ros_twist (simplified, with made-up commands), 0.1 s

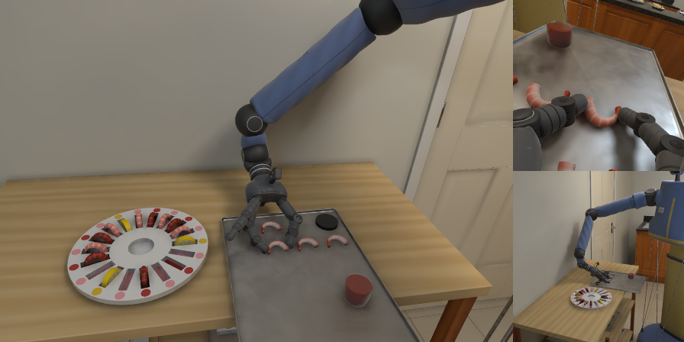R 558 -210 27, -60 68 -42, 68 71 17, 83, tips 0 -25 176, 15 124 157, -15 36 179. Base. Camera 343 381 567, 37 -79 -49, -89 -45 3

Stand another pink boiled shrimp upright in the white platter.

twist: {linear: {x: 0.002, y: 0.002, z: 0.005}, angular: {x: 0.00, y: 0.00, z: 0.00}}
gripper: {position: 0.068}
thumb: {thumb_x: 0.000, thumb_y: 0.000, thumb_z: 0.000}
index: {index_x: 0.000, index_y: 0.000, index_z: 0.000}
middle: {middle_x: 0.000, middle_y: 0.000, middle_z: 0.000}
cmd_vel: {linear: {x: 0.000, y: 0.000}, angular: {z: 0.00}}
